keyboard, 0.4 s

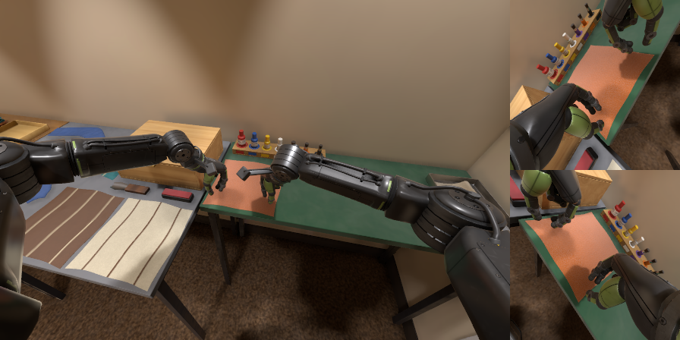R 45 500 426, 3 99 -11, -21 12 97, 19, tips 15 30 124, 24 63 126, 6 64 125, -10 40 66, -22 39 59. L -132 507 463, -9 99 -11, -63 -15 -76, 18, tips 15 -30 124, 23 -63 126, 6 -63 125, -10 -40 66, -22 -39 60. Base. Head 10 42. Camera 566, 0 67 74, 100 0 0

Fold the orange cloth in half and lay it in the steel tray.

R> d2 f30 w2 k1 q1 x1 L> f27
